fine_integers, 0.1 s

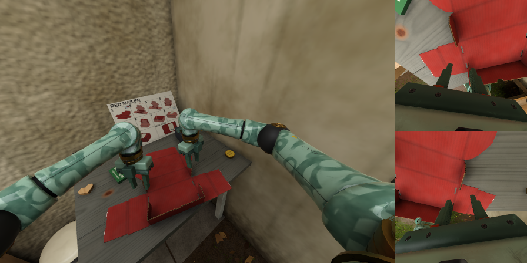R 547 -202 110, -11 -2 -99, 45 -89 -4, 43. L 524 24 112, -16 4 -99, -51 -86 5, 40. Base. Head -26 34. Camera 161 -39 556, 75 -36 -56, -43 -90 0
54665,-20224,10956,-30383,-7311,1811,4263,52431,2431,11229,30089,-8387,-2626,4042,0,0,0,-4478,5883

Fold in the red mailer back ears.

56118,-19901,10891,-30897,-4897,1976,3963,53499,2187,11266,30640,-5841,-2860,4042,15,-10,2,-4475,5883
